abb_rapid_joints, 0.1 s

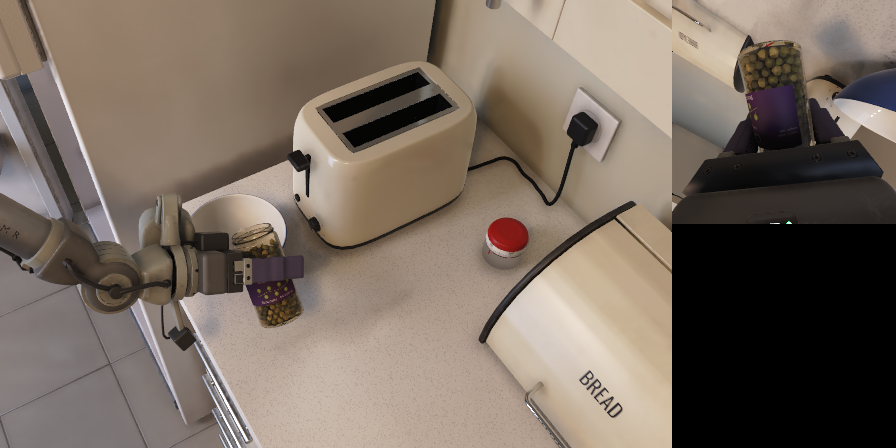R joints -60 78 -43 102 42 -34 -15, 650 168 1033, 92 -17 -34, -11 74 -66, 65. Torso joints 319. Camera 425 -318 1808, 33 52 -79, 86 -51 2
MoveAbsJ [-60.1,77.6,-43.3,101.8,41.5,-33.7,-15.5], vmax, fine, tool0;
g_MoveTo 64.7;
Set_torso [318.9];

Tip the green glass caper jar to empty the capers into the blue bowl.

MoveAbsJ [-62.4,80.0,-45.7,98.9,43.9,-30.0,-18.5], vmax, fine, tool0;
g_MoveTo 54.8;
